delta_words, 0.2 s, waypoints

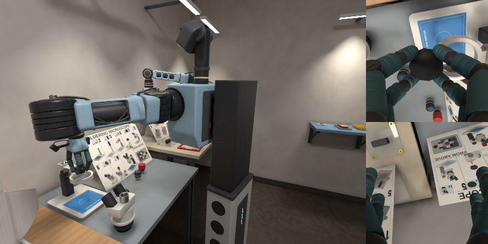R -223 182 1218, 0 100 0, -63 0 -78, 112, tips 19 -66 131, 19 66 131, -19 66 131, -19 -66 131. L -416 355 687, 0 100 0, -82 0 57, 15, tips 20 14 129, 19 -17 130, -19 -17 130, -19 15 130. Base. Camera 559, 0 22 97, 100 -1 0

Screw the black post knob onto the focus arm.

R right 0 tipaway 0 L left 48 up 25 away 37 ccw 19 close 15t497479490i501534481m501534480r501467480 B500500500
